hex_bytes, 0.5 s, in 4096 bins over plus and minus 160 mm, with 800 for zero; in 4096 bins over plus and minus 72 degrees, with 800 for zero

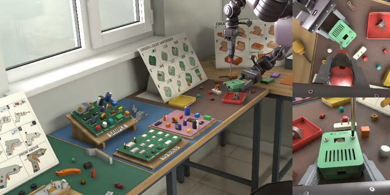R 441 721 1984, -81 45 -38, -42 0 91, 66. L 405 531 1992, 0 100 -1, -49 -1 -87, 31. Base. Camera 1478, -2 36 93, 100 6 0

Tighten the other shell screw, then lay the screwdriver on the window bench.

8008008008008008007E67FC7ED79A8017FC569CD1800800800
